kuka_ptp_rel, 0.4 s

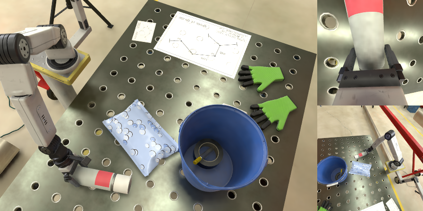R joints 60 44 117 104 20 0, 392 -357 37, 48 -16 -86, 25 -92 31, 68. Camera 746 -430 995, -20 44 -88, 90 43 1

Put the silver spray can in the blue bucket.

PTP_REL {A1 -0.14, A2 0.81, A3 -0.52, A4 0.92, A5 0.03, A6 -0.84}
